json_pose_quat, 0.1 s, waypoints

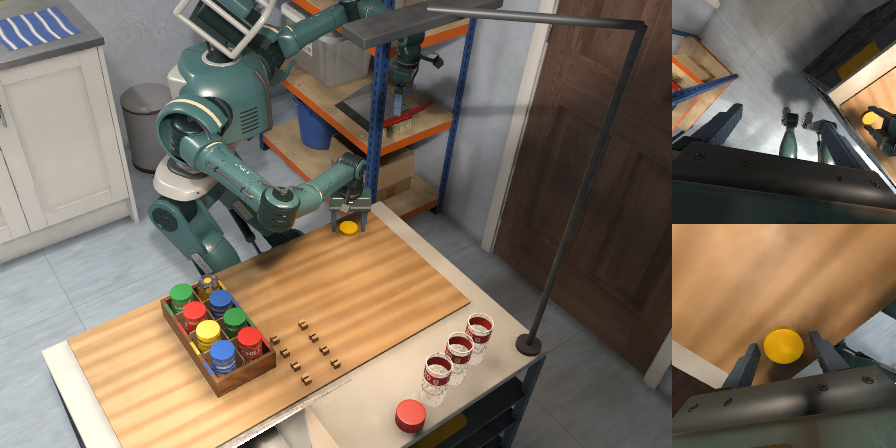R 417 -63 25, 1 0 -100, -93 -37 -1, 69. L 461 264 252, 0 0 -100, 0 -100 0, 110. Base. Camera 813 -1416 1292, -23 71 -67, 94 33 4
{"right": {"position": [0.417, -0.063, 0.025], "rotation": [0.001, -0.827, 0.563, -0.005], "gripper": 0.069}, "left": {"position": [0.461, 0.264, 0.252], "rotation": [0.000, 1.000, 0.001, 0.000], "gripper": 0.110}, "base": [0.000, 0.000, 0.000]}

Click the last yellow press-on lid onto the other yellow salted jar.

{"right": {"position": [0.418, -0.063, 0.023], "gripper": 0.040}}
